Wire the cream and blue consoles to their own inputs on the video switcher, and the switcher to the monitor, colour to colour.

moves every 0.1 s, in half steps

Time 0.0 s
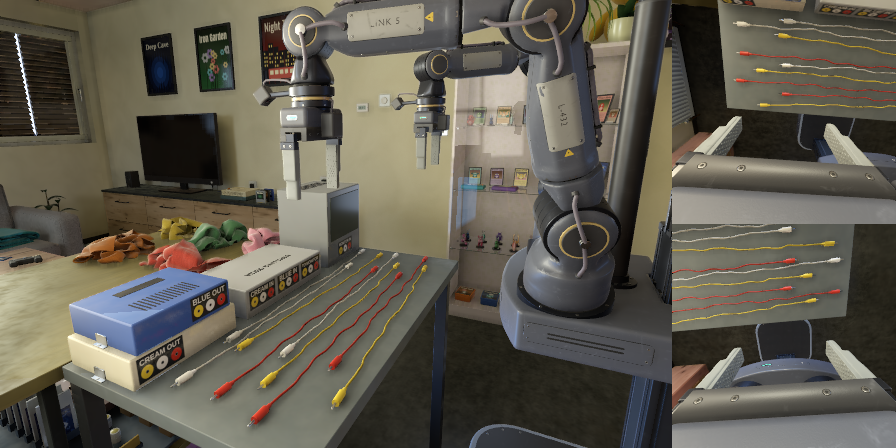C515 R560530496500600500546500589110e635463517 L496530404500600500546500589110e573468388

R502498501 L502498501
B501504500
B502514500
R501500498 B505527500
B507541501
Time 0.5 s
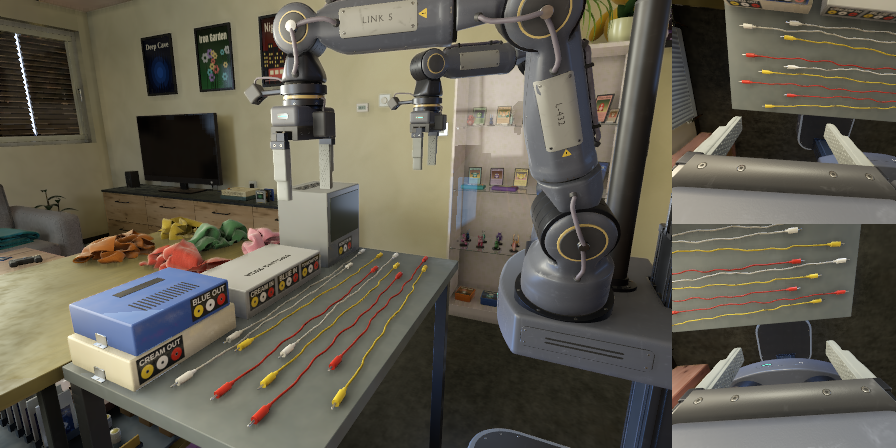C515 R557530492500600500546500589110e632463513 L493530400500600500546500589110e569469384

B509552501
B510558501
B511562501
B511561501
B510556501
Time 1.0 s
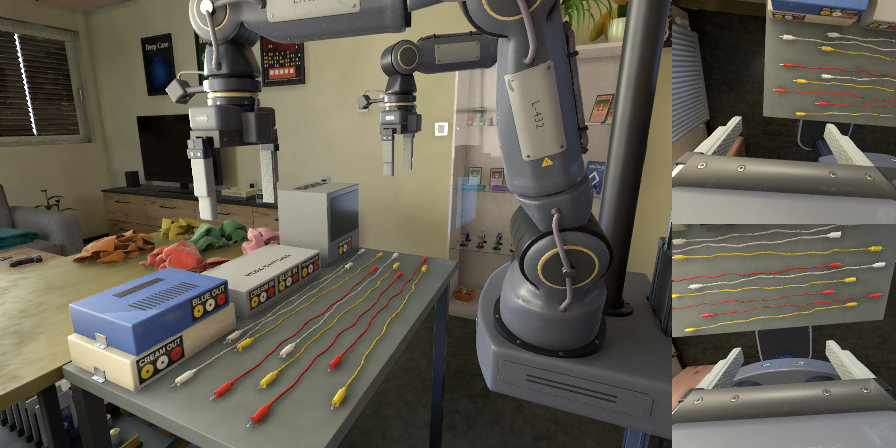C515 R536530464500600500545500589110e613463488 L472530372500600500546500589110e551469359

B509550501
B507540501
L505496503 B505528501
B502515500
hold
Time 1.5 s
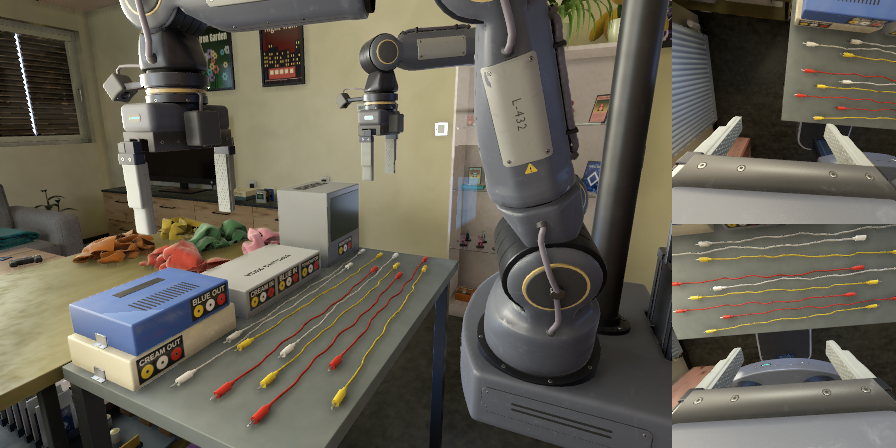C515 R526530451500600500545500589110e601463473 L462530358500600500545500589110e539468344

hold
hold
hold
hold
hold
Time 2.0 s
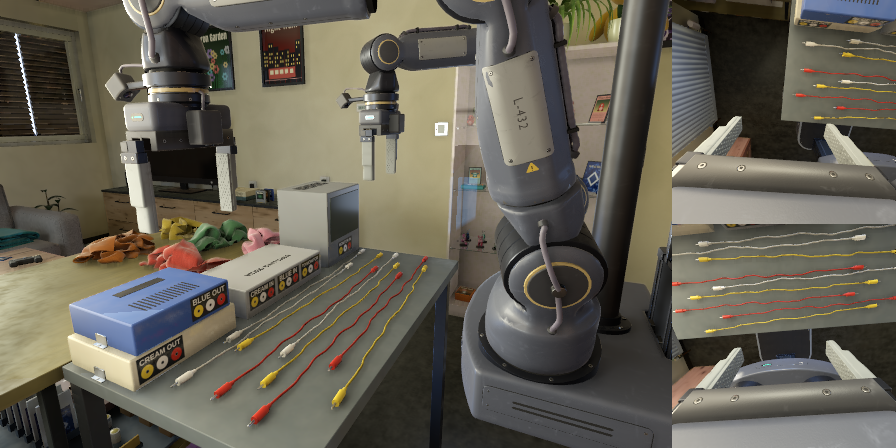C515 R526530451500600500545500589110e601463473 L462530359500600500545500589110e539469344

hold
R499504515500500502460 L502498501500500502460
R493514531501500504460 L499504506501500504460
R485528557504500507460 L492520525504500507460
R480538579504500509500 L480536546504500509460
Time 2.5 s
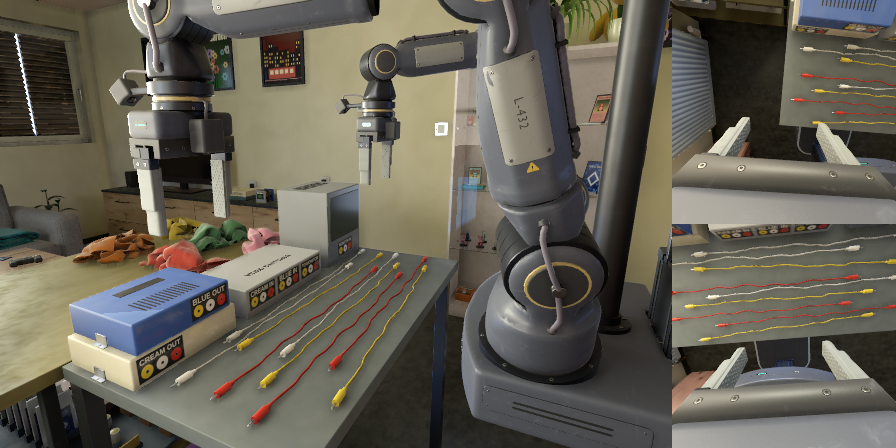C515 R524534460497600502545500589093e601464474 L461533362497600502545500589081e540468344

R478548588505500511460 L474552560505500511460
R476554586505500513460 L473564564507500511460
R477558582507500513460 L474572562507500513460
R479562581507500513460 L473576558505500513462
R480566579507500513465 L476574551505500513500
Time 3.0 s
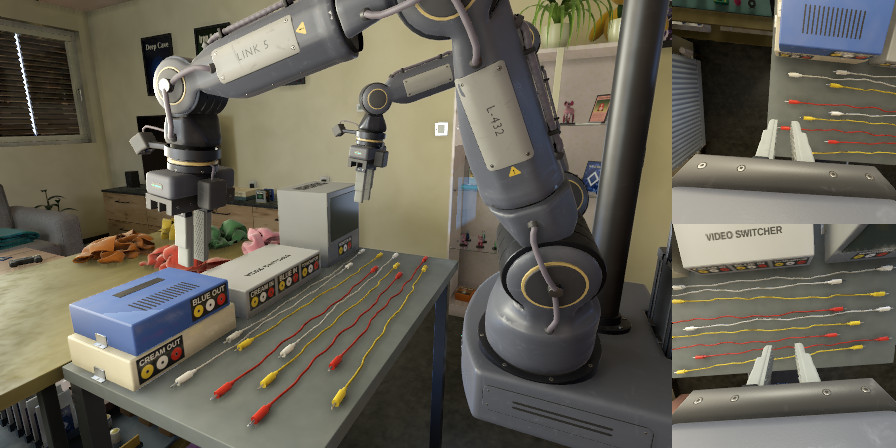C515 R518548480487599506545500589028e600465479 L454550377487599506545500589016e532471348

R479570575505502511500 L480568546507500513500
R480570571505500511500 L485560539507500511500
R481568573507500513500 L486556534505500511500
R481572575507500513500 L486556534505500513500
R480570571507500511500 L486554534507500513500
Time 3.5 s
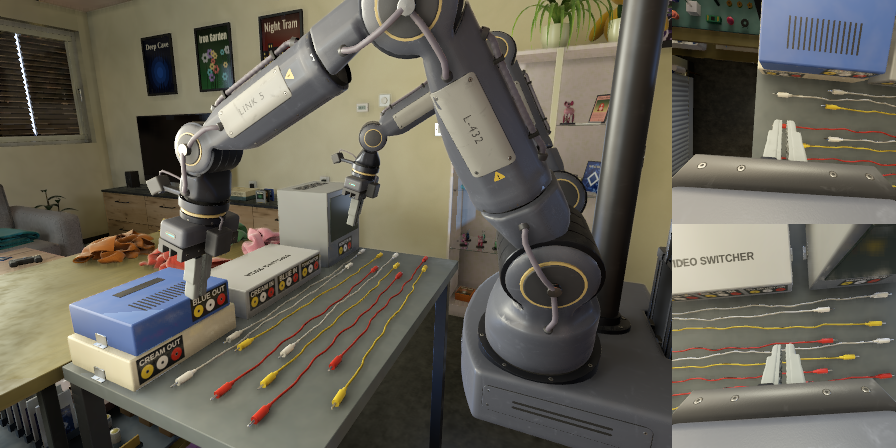C515 R511569502476596512545500589005e592469484 L448568389476596512545500589005e525474351

R480570571505500511500 L484558535507500511500
R480570571505500513500 L482566537505500511500
R482572568507502513500 L481576542505500511500
R484574562507502511500 L483584541507500511500
R488566544504500509500 L487574532505500511500
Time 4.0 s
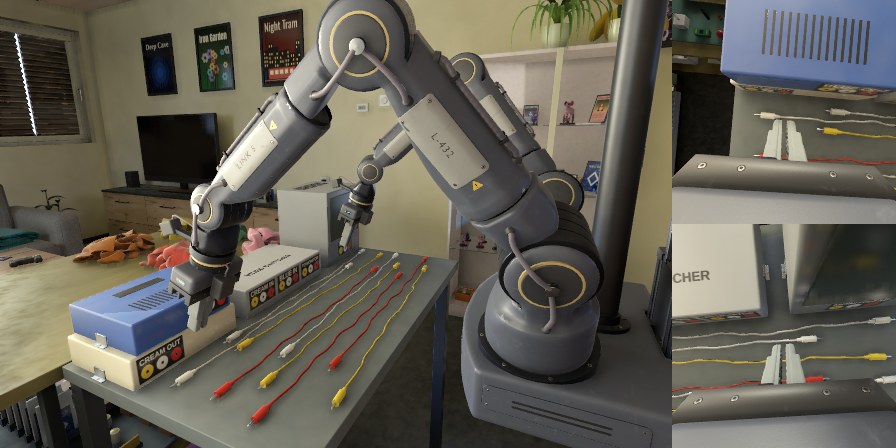C515 R506589519467593517546500589005e580478492 L443588399467593517545500589005e515481358

R495556528504500509500 L493562520504500509500
R499538513 L497540511
R501522504503500503500 L499524502503500503500
R500510500 L500510500
hold
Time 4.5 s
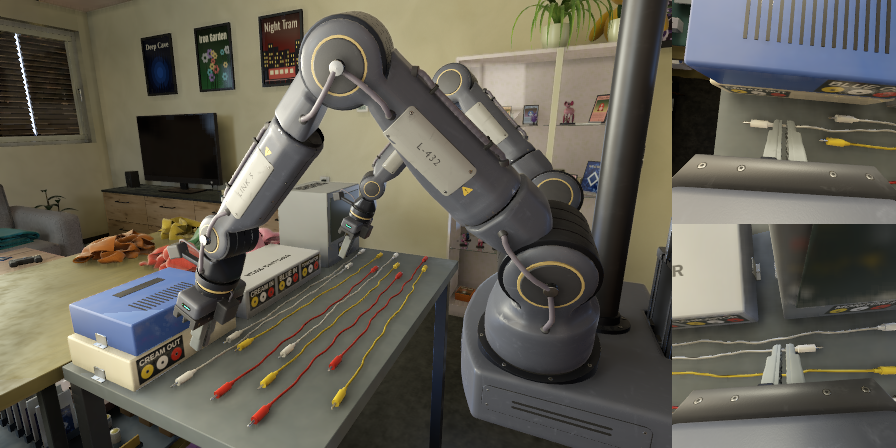C515 R505597522464591519546500589005e574483494 L442597401464591519546500589005e510486363

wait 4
R504498499 L504496499
hold
hold
R502498500
hold
L500500500
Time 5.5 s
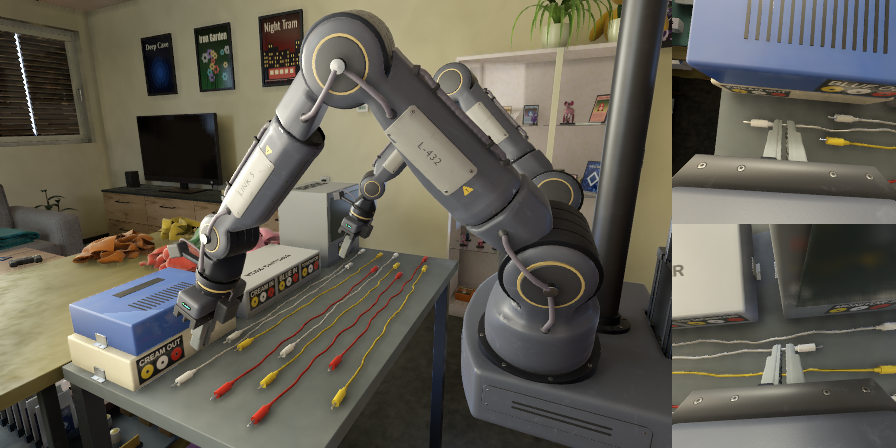C515 R506596522464591519546500589005e575483494 L442596401464591519546500589005e510485362

R498506500 L499506502
R494516501 L495516503
R488528503 L491528506
R486536503 L487536507498500500500
R487540505 L487540507
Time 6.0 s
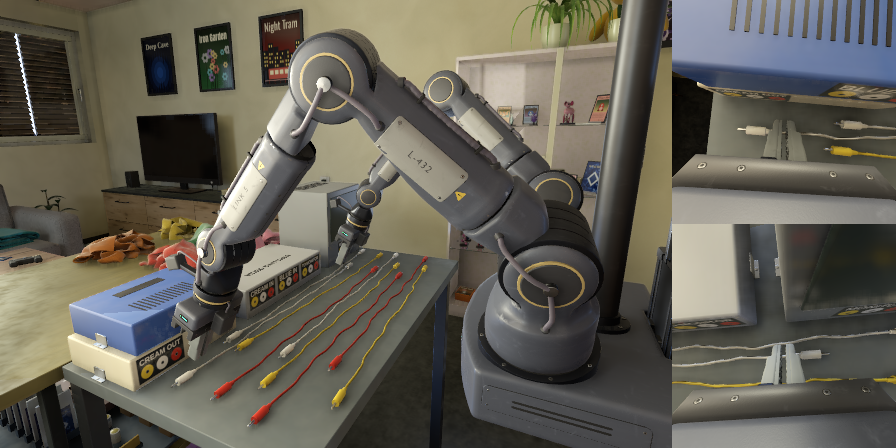C515 R503602522464591519546500589005e570487495 L440602402464591518545500589005e506489365

R491536504 L493536504
R509522496 L513524493
R528506487 L529506485
R529496485 L533496484
R520498489498500500500 L526498487
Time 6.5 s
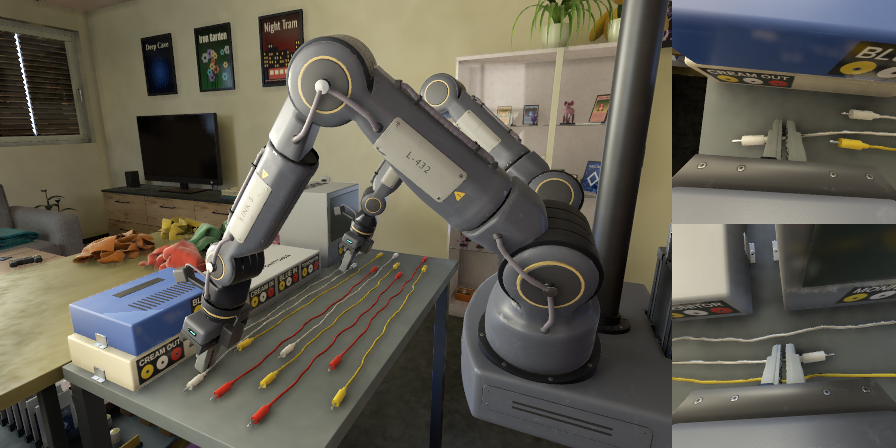C515 R506607521464591519546500589005e568488494 L444607400463591518545501589005e506490367

R511498495498504500500 L513498495500496500500
R506496499500512500500 L504494499500490500500
R502490500500522500500 L502492500500478498500
R500488498500532500516 L502490500500468498516
R502486500500538500500 L502486500500462500500
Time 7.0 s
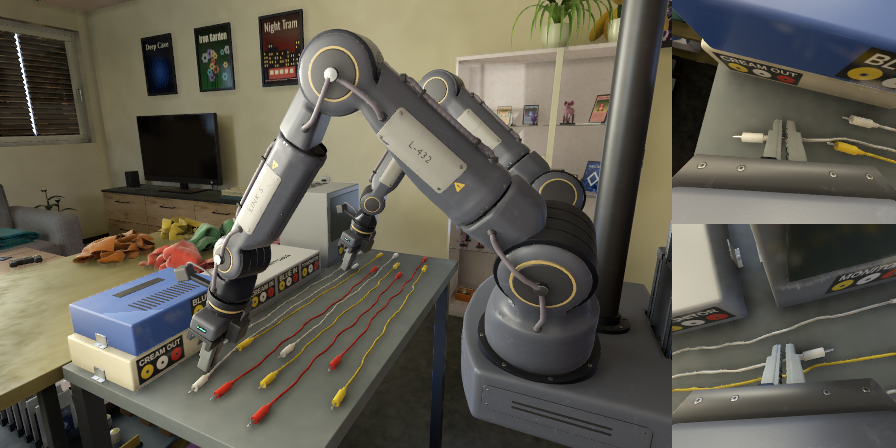C515 R507606521467591523559501581005e565486488 L445606400462592513532500595005e508488374

R502486500500538500500 L502486500500462502500
R502486501500538500500 L501486498500462500500
R502488500500538500500 L501486498498462500500
R502486500502538500500 L501486498498462500500
R504486501502538500500 L502486500500462500500
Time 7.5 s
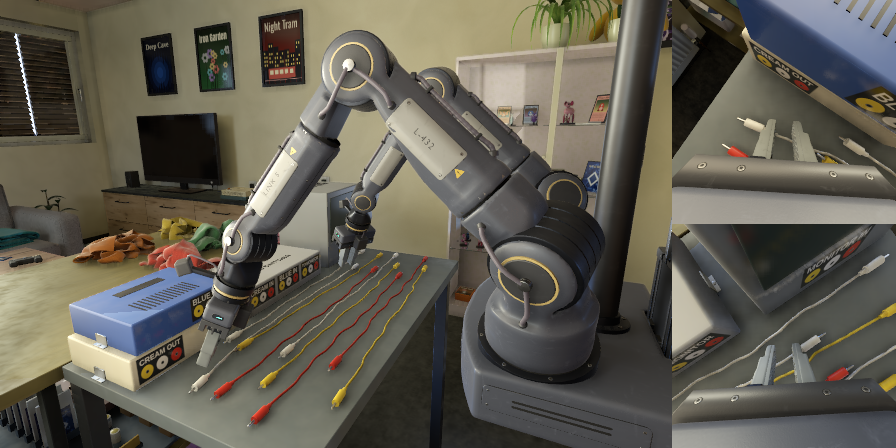C515 R507603521477591533583500556021e558486473 L445603399460591498497501600021e515486390

R502486500500538500500 L501486498500462500500
R504488501500538500500 L501486498500462500500
R504488501500538500500 L503486497500464500500
R504488501500538500500 L503488495498464500500
R504486501500536500500 L503488495498462500500
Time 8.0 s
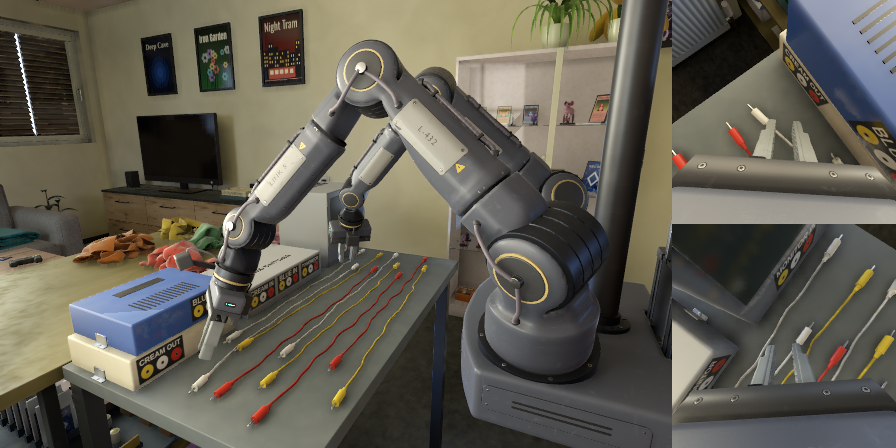C515 R508599521492591540598501520021e554488463 L445599399463591483460501592021e520488401

R507488502500538500500 L503488495500462500500
R507488502500538500500 L502488493500462500500
R509490502500538500500 L502488491500462500500
R509490504500536500500 L502490493500464500500
R509490504502536500500 L504492491500464500500
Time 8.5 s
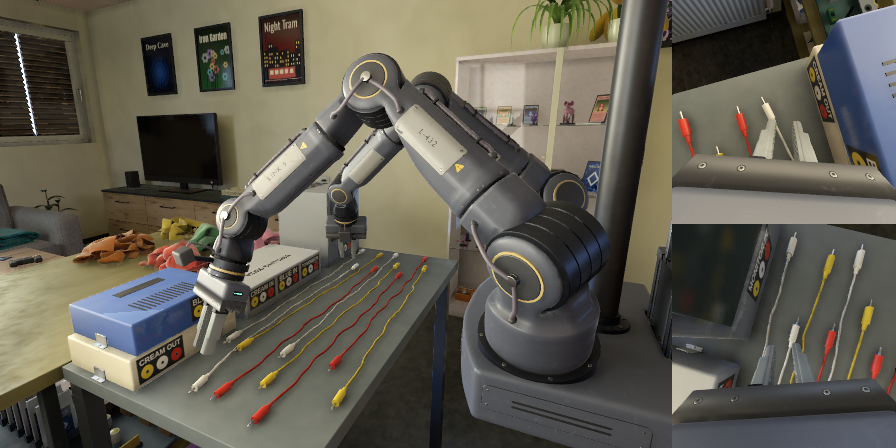C515 R510596522506591540599500485021e551492458 L445597397471592472431501572021e522491408

R509492504502538500500 L504492491500462500500
R511492503500536500500 L503492489500464500500
R511492503500532500500 L502492491500468500500
R509494502500524500500 L502494493498476500500
R504496501500518500500 L503496495498484500500
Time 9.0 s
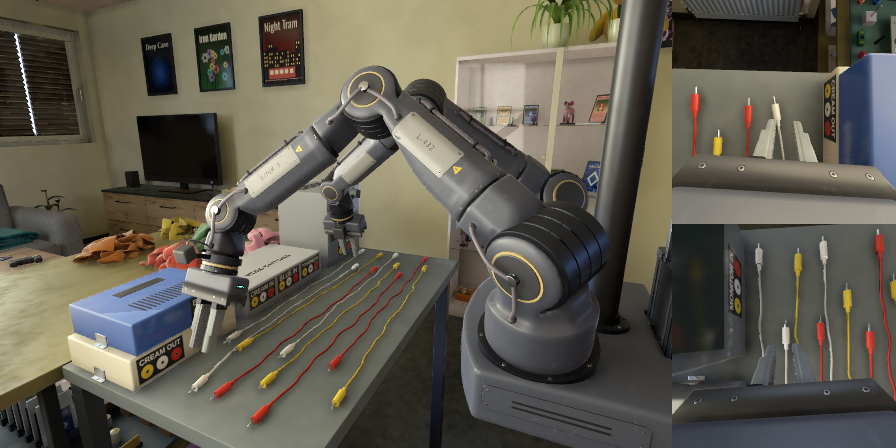C515 R511595523516591537591500459021e548495456 L445595395480591465414501551021e521495412

R505498503500510500500 L503496495500490500500
R504498501500504500500
R502498500
hold
hold
R500508502 L503508495500494502500
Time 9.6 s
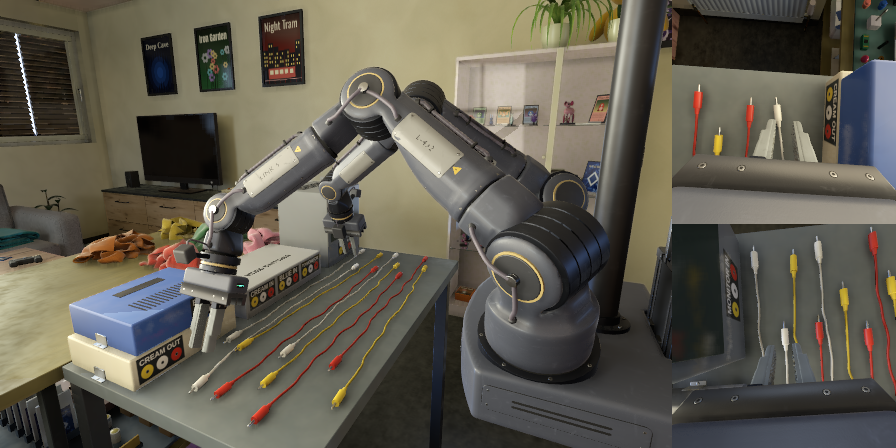C515 R512595523518591537589500455021e547496456 L446595394482591464412501547021e521496412

R501520506 L504520491500486502500
R503532512500502500500 L505532486500478500500
R506540515 L504538483500474500500
R508542515 L502540481500480502500
R508536515 L500536484500490502500
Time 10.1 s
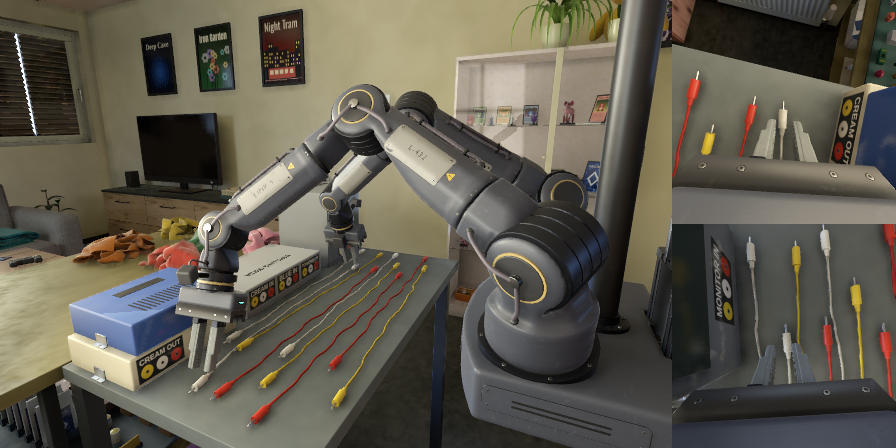C515 R512604526519591536589500454021e544502459 L446603391487591461405500531021e517502414

R506524509 L501524487500496500500
R505516505 L502514493
L501506496
R502500501
hold
